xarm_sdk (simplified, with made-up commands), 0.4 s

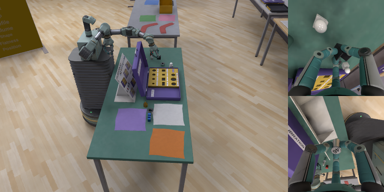R 301 -300 340, 5 0 -100, -65 76 -3, 20, tips 0 -18 146, 16 10 147, -15 9 146. L 711 94 62, 31 0 -95, 47 87 15, 17, tips 0 23 145, 2 -1 144, -20 -12 145. Base. Camera 764 -2053 1354, -8 75 -66, 100 7 -4
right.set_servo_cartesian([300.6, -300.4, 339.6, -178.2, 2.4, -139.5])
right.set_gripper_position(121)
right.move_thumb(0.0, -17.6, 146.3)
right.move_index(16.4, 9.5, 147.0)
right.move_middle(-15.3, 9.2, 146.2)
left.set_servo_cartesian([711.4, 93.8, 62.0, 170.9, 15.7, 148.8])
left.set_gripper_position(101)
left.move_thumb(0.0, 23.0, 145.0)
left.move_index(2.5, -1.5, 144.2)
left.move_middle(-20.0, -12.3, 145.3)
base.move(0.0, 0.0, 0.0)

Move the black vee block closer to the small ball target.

right.set_servo_cartesian([300.2, -300.3, 340.3, -178.2, 2.4, -139.5])
right.set_gripper_position(32)
right.move_thumb(1.0, -4.8, 140.3)
right.move_index(-1.6, -3.5, 136.1)
right.move_middle(-1.4, 3.0, 139.2)
left.set_servo_cartesian([711.3, 93.7, 36.7, 170.7, 16.0, 148.8])
left.set_gripper_position(13)
left.move_thumb(0.0, 1.2, 133.2)
left.move_index(-12.5, 6.6, 134.1)
left.move_middle(5.0, 9.7, 126.3)
base.move(0.1, 0.0, 0.0)
